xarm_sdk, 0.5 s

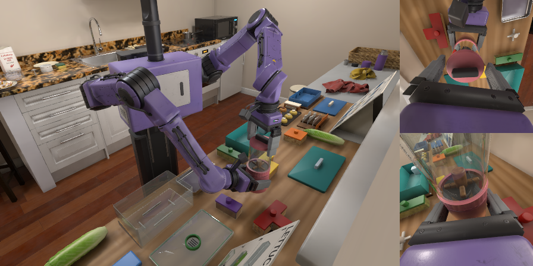R 512 130 93, 5 92 -38, 100 -5 0, 83. L 510 130 231, 0 -1 -100, -99 17 0, 94. Base. Camera 919 -370 652, -72 47 -52, 56 83 -3
right.set_servo_cartesian([512.1, 129.9, 93.4, -179.7, -67.7, 86.7])
right.set_gripper_position(748)
left.set_servo_cartesian([510.4, 129.9, 230.8, -180.0, -0.4, -99.7])
left.set_gripper_position(849)
base.move(0.0, 0.0, 0.0)

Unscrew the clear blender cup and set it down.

right.set_servo_cartesian([511.7, 130.0, 95.2, -180.4, -67.9, 87.3])
right.set_gripper_position(579)
left.set_servo_cartesian([510.4, 129.8, 230.6, -180.1, -0.3, -126.3])
